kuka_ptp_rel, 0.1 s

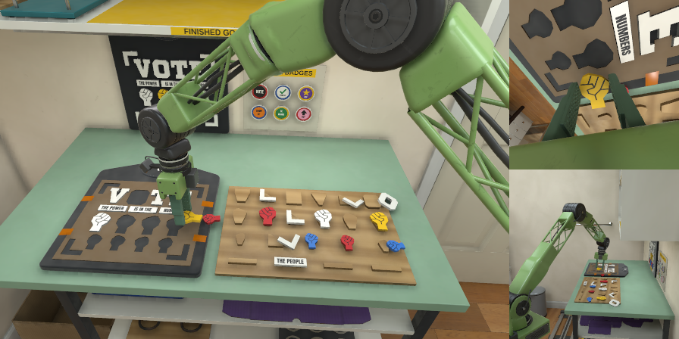R joints -3 46 85 6 56 -26, 937 68 57, -12 8 -99, 43 -90 -12, 43. Torso joints 557. Base. Camera 487 472 648, 42 -67 -61, -84 -54 2

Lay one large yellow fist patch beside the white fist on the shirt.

PTP_REL {A1 -0.40, A2 0.89, A3 -2.19, A4 -0.33, A5 0.83, A6 7.57}
GRIP(42.4)
